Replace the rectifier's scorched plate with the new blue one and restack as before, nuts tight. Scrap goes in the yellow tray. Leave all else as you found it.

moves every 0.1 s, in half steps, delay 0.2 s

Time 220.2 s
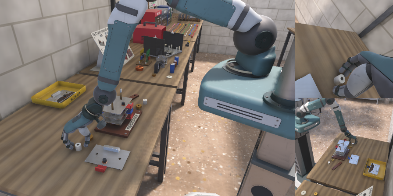C529 R439631395500600504401500490036t515521624i524571625m506572625e502497402

Rt500505500i500496500
Rt500504500i500496500m500496500
Rt500504500i500496500
Rt500504500i500496500m500496500
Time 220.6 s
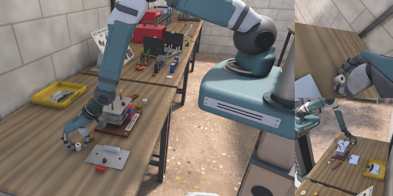C529 R439631395500600504401500490026t515527624i524567625m506568625e502497402

Rt500504500i500496500m500496500
Rt500504500i500496500m500496500
Rt500499500i500501500m500496500
Rt500499500m500496500
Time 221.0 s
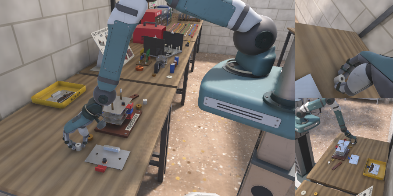C529 R439631395500600504401500490017t515531624i524563625m506563625e502497402

Rt501504499i499498500m501500500
Rt501510497i499495499m500499499
R500498500t501510498
R500486500m500498499
